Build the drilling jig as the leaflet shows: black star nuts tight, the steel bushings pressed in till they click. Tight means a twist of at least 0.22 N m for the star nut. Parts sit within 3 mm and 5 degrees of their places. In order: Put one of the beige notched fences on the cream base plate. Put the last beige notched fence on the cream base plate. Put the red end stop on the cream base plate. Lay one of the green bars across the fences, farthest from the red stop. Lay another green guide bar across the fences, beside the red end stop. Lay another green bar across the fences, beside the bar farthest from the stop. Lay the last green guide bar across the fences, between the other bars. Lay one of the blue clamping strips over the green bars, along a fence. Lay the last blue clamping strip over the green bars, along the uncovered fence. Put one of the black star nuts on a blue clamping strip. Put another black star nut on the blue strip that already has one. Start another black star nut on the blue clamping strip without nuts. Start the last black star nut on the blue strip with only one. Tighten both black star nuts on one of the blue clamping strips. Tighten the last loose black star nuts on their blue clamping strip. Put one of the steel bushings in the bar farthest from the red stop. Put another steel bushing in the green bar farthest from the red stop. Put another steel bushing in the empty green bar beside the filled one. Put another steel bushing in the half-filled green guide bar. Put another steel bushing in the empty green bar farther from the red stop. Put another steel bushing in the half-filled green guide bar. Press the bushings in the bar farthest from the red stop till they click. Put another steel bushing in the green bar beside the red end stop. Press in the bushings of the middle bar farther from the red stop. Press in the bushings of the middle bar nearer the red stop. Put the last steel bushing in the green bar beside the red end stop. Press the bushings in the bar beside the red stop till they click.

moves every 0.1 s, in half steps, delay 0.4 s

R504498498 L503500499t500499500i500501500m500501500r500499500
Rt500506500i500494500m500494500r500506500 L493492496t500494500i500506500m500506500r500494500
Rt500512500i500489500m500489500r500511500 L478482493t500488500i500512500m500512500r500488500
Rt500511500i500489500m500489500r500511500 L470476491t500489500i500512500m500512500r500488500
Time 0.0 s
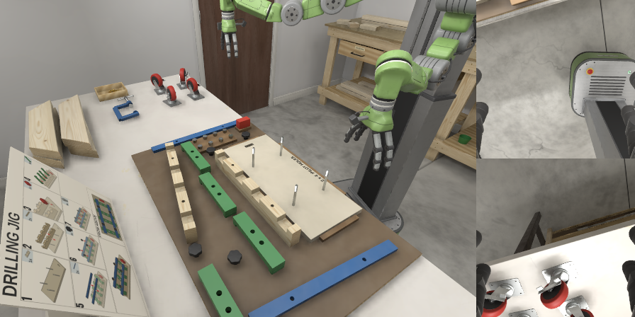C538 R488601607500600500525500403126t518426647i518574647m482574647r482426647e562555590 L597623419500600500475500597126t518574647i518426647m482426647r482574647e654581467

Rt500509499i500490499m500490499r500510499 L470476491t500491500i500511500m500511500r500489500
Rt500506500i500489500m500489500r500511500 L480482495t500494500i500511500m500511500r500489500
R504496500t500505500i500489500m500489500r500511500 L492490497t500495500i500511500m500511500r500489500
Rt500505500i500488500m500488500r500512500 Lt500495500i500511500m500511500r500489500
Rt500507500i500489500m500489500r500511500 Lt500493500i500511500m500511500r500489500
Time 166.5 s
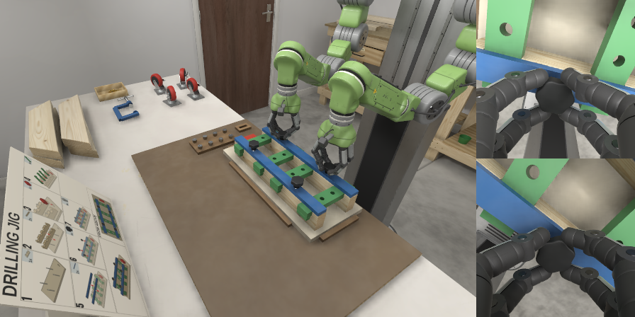C538 R537624447501600500405501530009t519488645i518513644m482511644r482488645e584589501 L565624402500600500429500570011t520512646i518485646m482488645r482511646e632589429

Ri502463475m502466478r502535477 Lt498486493i502523489m502516492r502481491
Ri502463475m502466478r502535477 Li502523489m502516492r502482491
Ri502463475m502466478r502535477 Lt498487494i502522490m502516493r502482492
Rt499520490i501471483m501473485r501528484 Lt499490496i502517493m502512495r502486494
R502496501499498502500t500507497i501489496m501490496r501510496 L503496499500498500500t500496499i501506498m501504499r501495498
R503496499499496502500t500499500i500501500m500501500r500500501 L501496498500494500500t500501500i500499500m500499500r500501500
R503498499500492500500t500499500r500499500 L501496498500490500500m500499500
R503498499500484500500t499499500i500501500m500501500r500499500 L501496498500484500500t500501500i500499500m500498500r500501500
R503498499500462500500t499498499i500501499m500501499r500499499 L501498498500462500500t500502499i500498499m500498499r500502499
R503498499500436500500t499495500i500503500m500506500r500495500 L501498498500436500500t499505500i500495500m500494500r500506500
R503498499500408500500t499493501i500505500m500508501r500493500 L501498498499408502500t499508500i500492500m500492500r500509500
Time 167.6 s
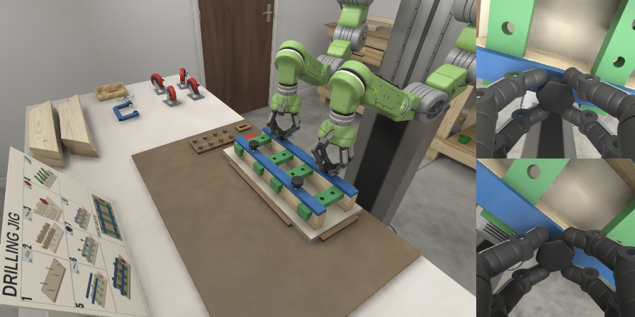C538 R537624447500600500404500527014t520486645i518515645m482513645r482486646e584589501 L565624402500600500426500567016t520515647i518483647m482486646r482513646e631588429

R503500499500388500500t499492502i500506501m500509502r500492501 L502500501500386500500t499506500i500495500m500493500r500509500
R502500501500378500500t500496501i500504501r500496501 L503500502500376500500i500498500m500497500r500506500
R502500501500376500500m500502501 L503498502500378500500r500501500
R502498501500376500500 L501498503500378500500
R502498501500378500500 L501498503500376500500
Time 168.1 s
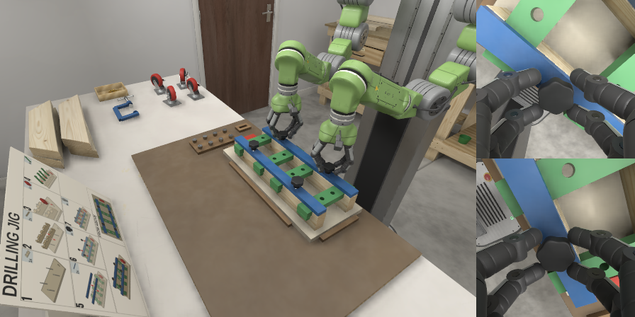C538 R537624447500600500407500464026t518479646i518520646m482521646r482479646e585586502 L564624401500600500400500509030t519522647i518477646m482478646r482522646e633585430

R501498503500378500500 L502500501500376500500
R501500503500376500500 L502500501500378500500
R502498501500376500500 L502498501500376500500e500486500
R502498501500376500500e502486501 L501498503500376500500e498498499
R502498501497378501500e500498500 L502498501500378500500e498500499
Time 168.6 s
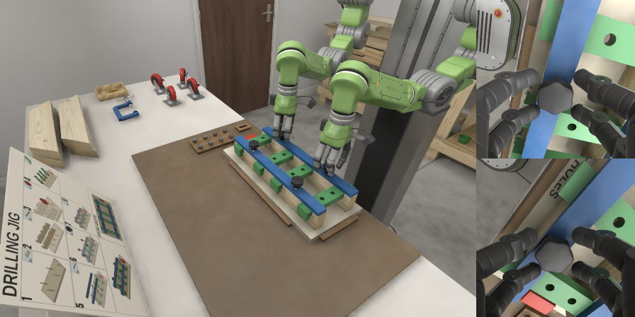C538 R537624446500600501491501400029t519477646i518522646m482523647r482478646e586581503 L565624402500600500448500415030t519523646i518477646m482478646r482523646e634578430

R503500502498378499500e501506503 L502500501500378500500e498500499
R502498501500376500500e498504499 L502498501500376500500e498500499
R502498501499374502500e498504496 L502500501500374500500e498500499
R502498501499376502500e500504500 L502498501500376500500e498498499
R503500502500378500500e500504500 L502498501500378500500e498500499
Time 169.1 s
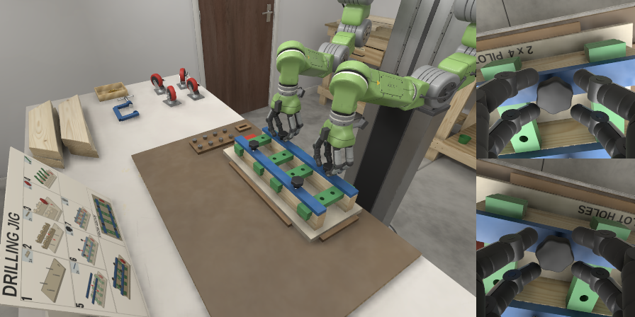C538 R537624447500600500585500448029t519477646i518522646m482523647r482478646e586579504 L564624402500600500553500415030t519523646i518477646m482478646r482523646e634576430

R503500502502376501500e498504499 L503498502500376500500e498500499
R501498503500376500500 L502498501500376500500e498502499
R501498503500376500500e499488502 L502498501500376500500e498500499
R502500501499376502500e500498500 L502500501500376500500e498502499
R502500501499376502500e500508500 L503500502500376500500e500502500
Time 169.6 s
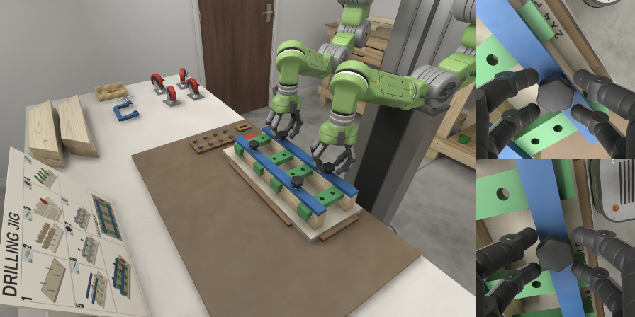C538 R537624447500600500584500554029t519477646i518522646m482523647r482478646e586580503 L565624402500600500599500510030t519523646i518477646m482478646r482523646e634576430

R502498501500376500500e498506499 L502498501500376500500e500500500
R502496501500376500500e498504496 L501498503500376500500e500500500
R502498501500376500500e498504499 L501498503500376500500e500502500
R502498501500376500500 L502498501500376500500
R502500501500384500500 L502498501500384500500e502494501
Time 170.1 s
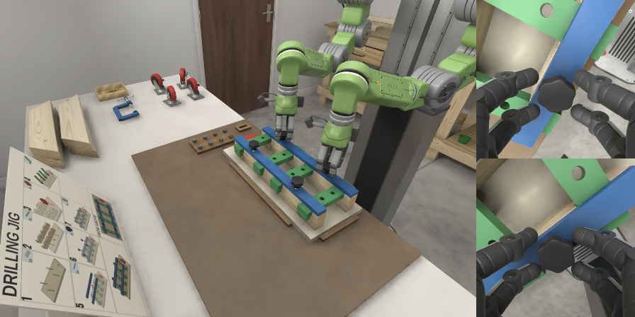C538 R537624447500600500489500599029t519477646i518522646m482523647r482478646e586579503 L565624402500600501534499594030t519523646i518477646m482478646r482523646e634577430

R502498501500426500500 L502500501499426502500
R501498503498470499500 L502498501499470502500
hold
hold
hold
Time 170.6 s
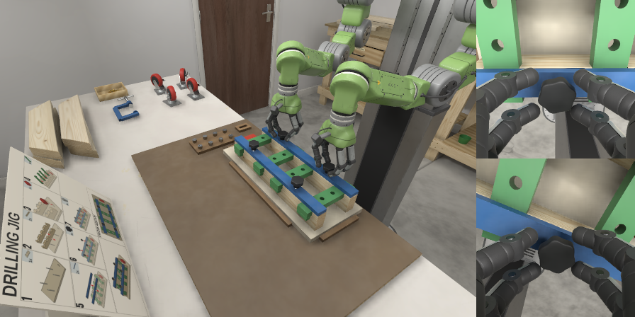C538 R537624447500600500411500546029t519477646i518522646m482523647r482478646e587577504 L564624402499600501441499581030t519523646i518477646m482478646r482523646e635576430

hold
L501500503
hold
L502500504
hold
L502500501
hold
